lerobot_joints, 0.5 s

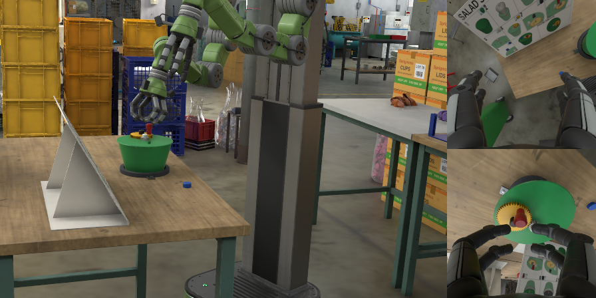R joints -19 -19 45 91 135 120 62, 491 -76 156, 34 4 -94, -9 100 0, 30, tips 18 -23 131, 18 23 131, -18 23 131, -18 -22 131. L joints 5 11 79 38 52 -137 86, 631 247 371, 34 3 -94, -72 -63 -28, 126, tips 18 74 147, 18 -74 147, -18 -74 147, -18 74 147. Torso joints 796. Base. Camera 1699 1610 572, -66 -71 -23, -74 67 5
{"right_j1.pos": -19.1, "right_j2.pos": -18.7, "right_j3.pos": 45.0, "right_j4.pos": 90.5, "right_j5.pos": 134.7, "right_j6.pos": 119.8, "right_j7.pos": 61.9, "right_grip.pos": 24, "right_thumb_x.pos": 18.1, "right_thumb_y.pos": -22.9, "right_thumb_z.pos": 130.8, "right_index_x.pos": 18.4, "right_index_y.pos": 22.9, "right_index_z.pos": 130.8, "right_middle_x.pos": -18.4, "right_middle_y.pos": 22.5, "right_middle_z.pos": 130.7, "right_ring_x.pos": -18.4, "right_ring_y.pos": -22.1, "right_ring_z.pos": 130.5, "left_j1.pos": 5.2, "left_j2.pos": 11.0, "left_j3.pos": 78.7, "left_j4.pos": 37.7, "left_j5.pos": 52.0, "left_j6.pos": -137.1, "left_j7.pos": 86.4, "left_grip.pos": 100, "left_thumb_x.pos": 18.4, "left_thumb_y.pos": 74.0, "left_thumb_z.pos": 146.6, "left_index_x.pos": 18.4, "left_index_y.pos": -74.1, "left_index_z.pos": 146.5, "left_middle_x.pos": -18.4, "left_middle_y.pos": -74.1, "left_middle_z.pos": 146.5, "left_ring_x.pos": -18.4, "left_ring_y.pos": 74.1, "left_ring_z.pos": 146.5, "t1.pos": 795.7, "forward.pos": 0.0, "left.pos": 0.0, "turn_left.pos": 0.0}

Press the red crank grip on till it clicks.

{"right_j1.pos": -19.1, "right_j2.pos": -18.7, "right_j3.pos": 45.3, "right_j4.pos": 90.4, "right_j5.pos": 134.3, "right_j6.pos": 120.4, "right_j7.pos": 61.4, "right_grip.pos": 16, "right_thumb_x.pos": 18.1, "right_thumb_y.pos": -17.9, "right_thumb_z.pos": 130.8, "right_index_x.pos": 18.4, "right_index_y.pos": 17.9, "right_index_z.pos": 130.8, "right_middle_x.pos": -18.4, "right_middle_y.pos": 17.5, "right_middle_z.pos": 130.7, "right_ring_x.pos": -18.4, "right_ring_y.pos": -17.1, "right_ring_z.pos": 130.5, "left_j1.pos": 5.2, "left_j2.pos": 11.0, "left_j3.pos": 78.6, "left_j4.pos": 37.7, "left_j5.pos": 52.0, "left_j6.pos": -137.1, "left_j7.pos": 86.4, "left_grip.pos": 100, "left_thumb_x.pos": 18.4, "left_thumb_y.pos": 74.0, "left_thumb_z.pos": 146.6, "left_index_x.pos": 18.4, "left_index_y.pos": -74.1, "left_index_z.pos": 146.5, "left_middle_x.pos": -18.4, "left_middle_y.pos": -74.1, "left_middle_z.pos": 146.5, "left_ring_x.pos": -18.4, "left_ring_y.pos": 74.1, "left_ring_z.pos": 146.5, "t1.pos": 795.7, "forward.pos": -0.2, "left.pos": 0.0, "turn_left.pos": 0.0}
